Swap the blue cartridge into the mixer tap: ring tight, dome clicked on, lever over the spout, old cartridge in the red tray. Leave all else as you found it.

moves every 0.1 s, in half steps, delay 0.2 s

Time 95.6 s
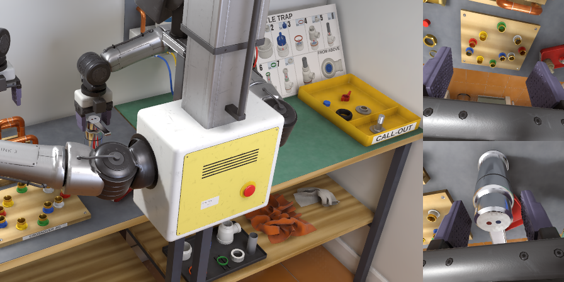C533 R445761647500600501583499556064e516698684 L390728606500600500583500556094e379706528

R510426486
R521426470e515452490
R530430457e516450488
R528444458e511462488
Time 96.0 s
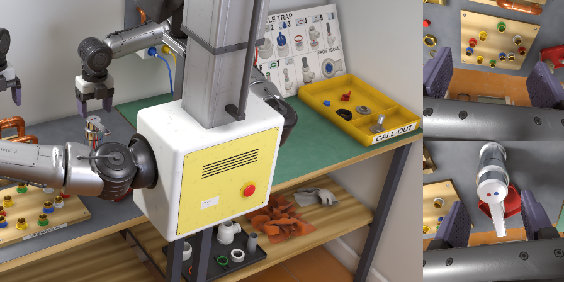C533 R447746644500600501583500556064e519689682 L390728606500600500583500556094e379706528

R521464470e509476492
R511482484e504488495
Re502496499
hold
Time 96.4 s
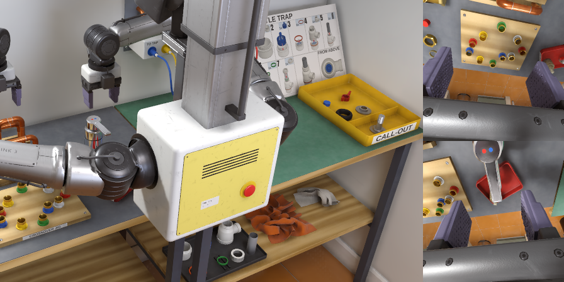C533 R452736636500600501583500556064e521683680 L390728606500600500583500556094e379706528

hold
hold
hold
hold
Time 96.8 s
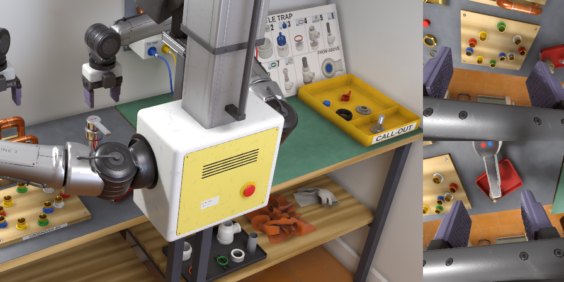C533 R452735636500600501583500556064e521683680 L390728606500600500583500556094e379706528

hold
hold
hold
hold
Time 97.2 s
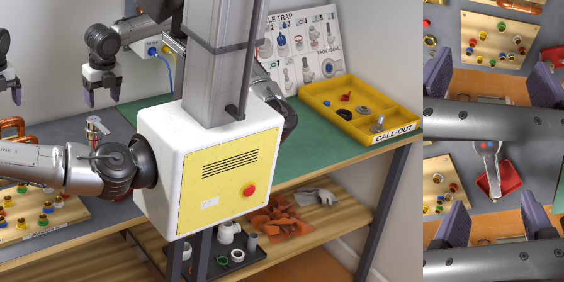C533 R452736636500600501583500556064e521683680 L390728606500600500583500556094e379706528

done
